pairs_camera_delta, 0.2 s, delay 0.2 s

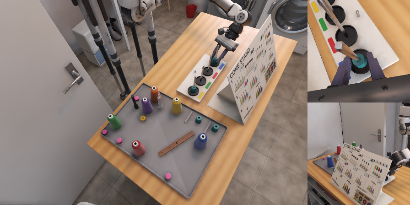R 341 -244 985, -40 73 55, -57 -67 47, 34. Base. Camera 820, -11 -50 -86

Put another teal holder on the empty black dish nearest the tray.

position x=-2 y=-7 z=-12 rotation rx=+0.1 ry=+0.0 rz=+0.0 grip=+6 | base forward=+0 left=+0 turn_left=+0.0
